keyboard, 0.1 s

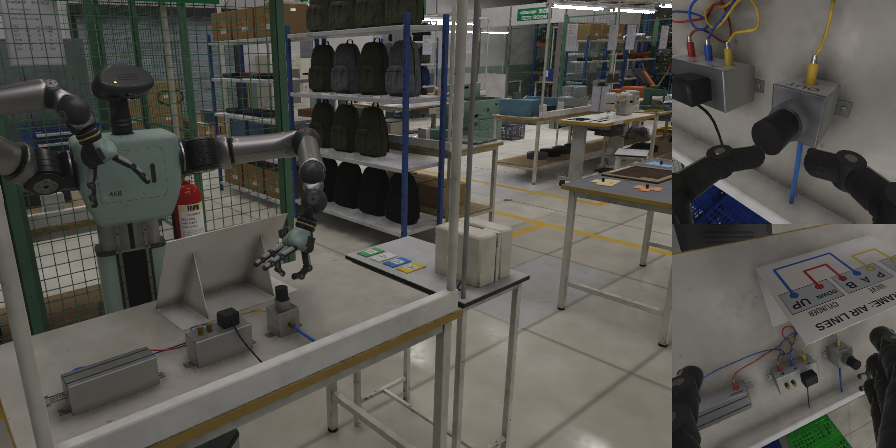R -604 334 1467, 30 94 17, 82 -34 46, 126, tips 0 -75 145, 23 74 147, 0 74 147, -23 74 147. L -153 600 1451, -34 87 -35, 68 49 55, 27, tips 0 23 128, 23 -102 129, 0 -21 131, -23 -102 129. Base. Camera 754, -1 29 96, 100 2 0

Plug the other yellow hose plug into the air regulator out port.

R> s1 L> d3 f4 s21 i2 q1 l1
